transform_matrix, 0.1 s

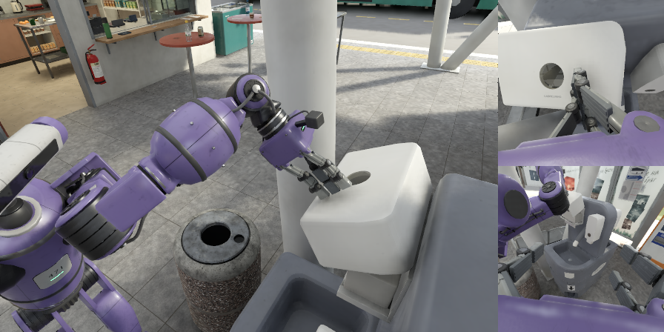R 265 -226 1416, 68 69 -24, 69 -71 -10, 128. L 653 381 1417, 69 16 -70, 22 -97 -1, 0. Camera 775 -81 1806, -46 66 -59, 83 56 -3
right matrix: 0.239 0.693 0.680 0.265 0.104 -0.714 0.692 -0.226 0.965 -0.095 -0.243 1.416; gripper: 0.128
left matrix: 0.685 0.224 0.694 0.653 0.152 -0.975 0.164 0.381 0.713 -0.006 -0.701 1.417; gripper: 0.000

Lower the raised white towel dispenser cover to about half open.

right matrix: 0.239 0.693 0.680 0.266 0.104 -0.714 0.692 -0.226 0.966 -0.095 -0.242 1.416
left matrix: 0.685 0.224 0.693 0.650 0.154 -0.975 0.162 0.382 0.712 -0.005 -0.702 1.386
